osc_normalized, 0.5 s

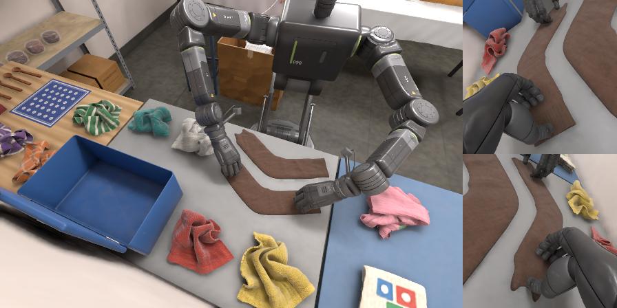R 562 -213 797, 0 0 -100, 66 75 0, 40, tips 15 19 125, 21 75 126, 4 74 125, -13 75 122, -28 77 109. L 635 80 798, 0 0 -100, -26 97 0, 40, tips 15 -20 125, 21 -74 125, 4 -74 125, -12 -75 122, -27 -77 109. Base. Camera 964 -108 1514, -53 -14 -84, -25 97 0

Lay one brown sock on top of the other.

[-0.001, 0.003, -0.024, 0.000, 0.000, 0.000, 0.16, 0.000, 0.000, 0.000, 0.000, 0.000, 0.000, -0.006, 0.005, 0.006, 0.000, 0.000, 0.000, 0.000, 0.000, 0.000, 0.000, 0.000, -0.023, 0.000, 0.000, 0.000, 0.15, -0.001, 0.006, 0.000, 0.000, 0.000, 0.000, 0.000, 0.000, 0.000, 0.000, 0.000, 0.000, 0.000, 0.000, 0.000, 0.000, 0.000, 0.000]
